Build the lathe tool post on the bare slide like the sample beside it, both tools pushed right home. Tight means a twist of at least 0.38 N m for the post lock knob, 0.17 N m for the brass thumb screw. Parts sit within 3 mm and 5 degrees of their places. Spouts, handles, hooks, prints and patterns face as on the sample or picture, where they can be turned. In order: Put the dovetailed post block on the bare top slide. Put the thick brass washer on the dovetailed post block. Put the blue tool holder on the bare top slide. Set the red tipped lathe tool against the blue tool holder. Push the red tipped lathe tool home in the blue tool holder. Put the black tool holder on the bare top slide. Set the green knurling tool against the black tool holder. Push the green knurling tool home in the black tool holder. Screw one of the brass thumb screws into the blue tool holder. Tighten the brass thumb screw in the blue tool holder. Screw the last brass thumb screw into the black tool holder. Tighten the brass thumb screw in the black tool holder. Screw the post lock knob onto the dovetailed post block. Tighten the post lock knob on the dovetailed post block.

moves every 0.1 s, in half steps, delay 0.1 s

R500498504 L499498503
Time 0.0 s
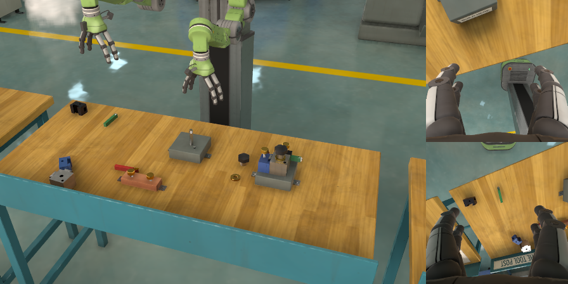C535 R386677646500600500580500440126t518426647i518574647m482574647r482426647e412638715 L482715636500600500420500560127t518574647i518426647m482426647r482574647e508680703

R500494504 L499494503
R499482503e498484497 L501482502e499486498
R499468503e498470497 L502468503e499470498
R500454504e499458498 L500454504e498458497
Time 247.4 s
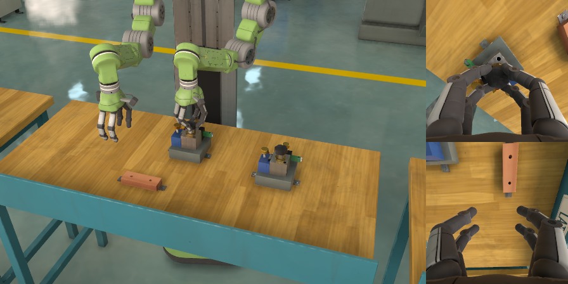C535 R415707562500600500466500406069t518458647i518543647m482543647r482457647e427664635 L473718586500600500414500449014t522513645i518483645m482489645r482514645e518679645

Lt494470482i503545468m503537474r503457469
Li503545468m503537474r503457469
Lt497475487i503537478m503529482r503465479
L504494502t498492497i501514495m501511495r501487495
Lt500501500i500500501m500499500r500500501
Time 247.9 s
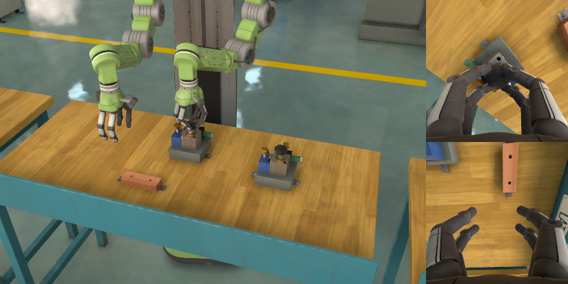C535 R415707561500600500466500406069t518458647i518543647m482543647r482457647e427664635 L473718586500600500413500451014t522513645i518483645m482489645r482514645e518678645

Lt499501500i500499500m500499500r500501500
L503492501t499502499i500499499m500498499r500501499
L503478501t499502499i500499499m500498499r500501499e498482497
L503460501t498505500i500495500m500493500r500505499
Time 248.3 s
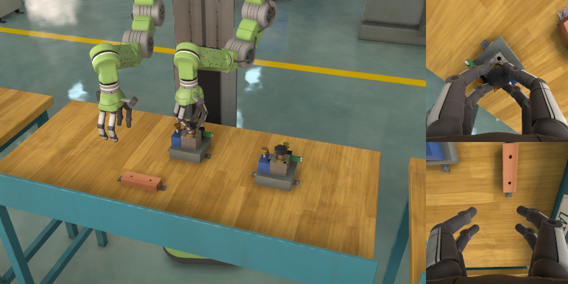C535 R415707562500600500466500406069t518458647i518543647m482543647r482457647e427664635 L473717587500600500412500452019t523516646i518481646m482487645r482517647e518678645

L503440501t498512501i500487501m500485501r500512500
L502432503t497517501i500483501m500480501r500517500
L500436504t498518501i500482501m500480501r500518501
L500452504t498517500i500482500m500481500r500518500
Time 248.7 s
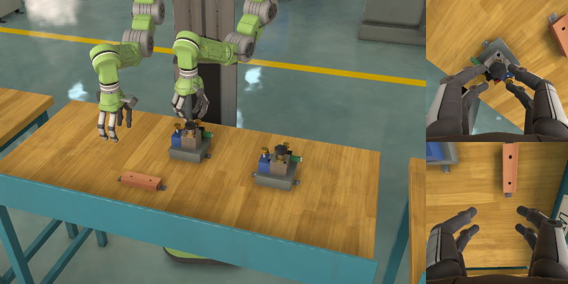C535 R415707562500600500466500406069t518458647i518543647m482543647r482457647e427663636 L474706586500600500412500452043t520529646i518470647m482473646r482528646e517670644

L501474502t499513500i500486500m500485500r500514500
L501490502t499508500i500493500
L501498502
Lr500502500
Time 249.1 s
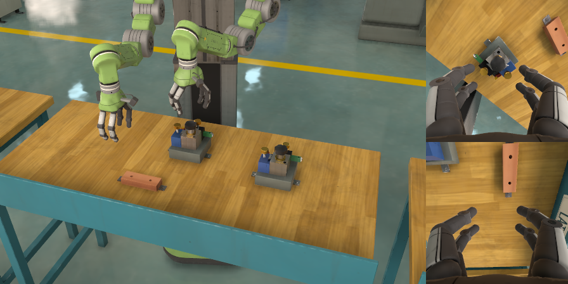C535 R415707562500600500466500406069t518458647i518543647m482543647r482457647e427663636 L474700586500600500412500452079t519546647i518452647m482454646r482546647e517665644

hold
hold
hold
hold
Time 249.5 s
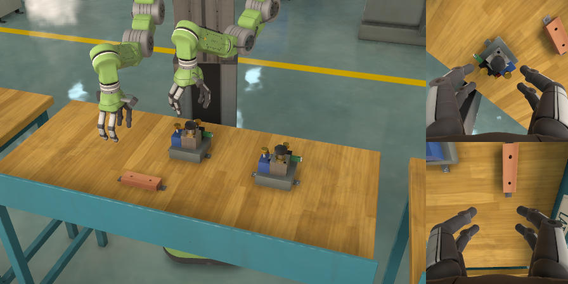C535 R415707562500600500466500406069t518458647i518543647m482543647r482457647e427663636 L474700586500600501412500452080t518547647i518452647m482452646r482548647e517665644

hold
hold
hold
hold
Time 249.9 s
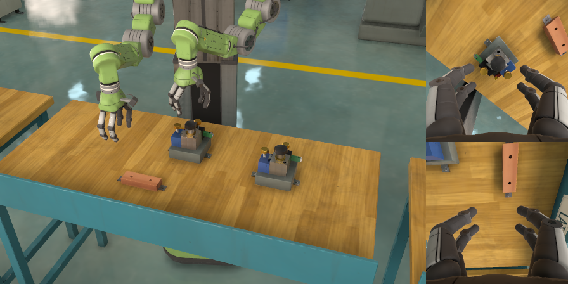C535 R415707562500600500466500406069t518458647i518543647m482543647r482457647e427663636 L474700586500600501412500452080t518547647i518452647m482452646r482548647e517665644

done
